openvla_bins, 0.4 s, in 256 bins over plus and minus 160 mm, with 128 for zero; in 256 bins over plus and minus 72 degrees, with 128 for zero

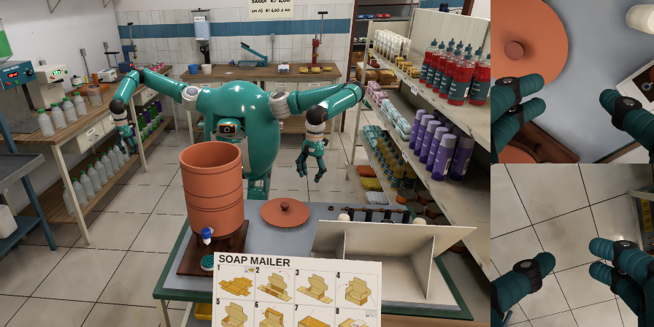R -583 -56 1611, 4 88 47, 92 15 -35, 28, tips 0 -23 145, 12 22 146, -12 22 147. L 244 45 1219, -1 90 43, 62 34 -71, 46, tips 0 32 145, 12 -31 147, -12 -31 147. Base. Camera 1666, -4 -88 -47

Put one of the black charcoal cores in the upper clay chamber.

128 128 128 128 128 128 57 128 128 128 128 128 128 128 128 128 199 168 157 130 93 109 93 128 128 128 128 128 128 128 128 128 128 128 128
